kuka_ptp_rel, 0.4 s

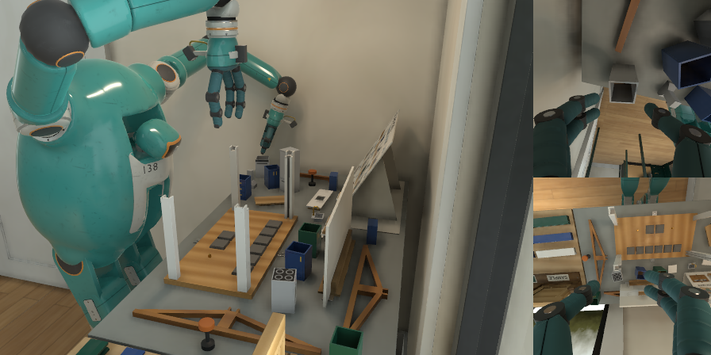R joints 120 64 -78 98 -60 101 152, 409 -160 386, 0 0 -100, 0 100 0, 61, tips 0 -40 146, 12 39 147, -12 39 147. L joints 50 106 -69 97 -70 82 -76, 250 551 101, -33 -8 -94, 22 -97 0, 61, tips 0 40 145, 12 -39 146, -12 -39 146. Torso joints 487. Base. Camera 759 -970 584, -29 89 -35, 95 31 -1

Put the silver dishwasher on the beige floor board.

R: GRIP(61.8)
L: PTP_REL {A1 -2.49, A2 -2.16, A3 -1.33, A4 -0.06, A5 -1.64, A6 -4.17, A7 0.21}
L: GRIP(61.7)
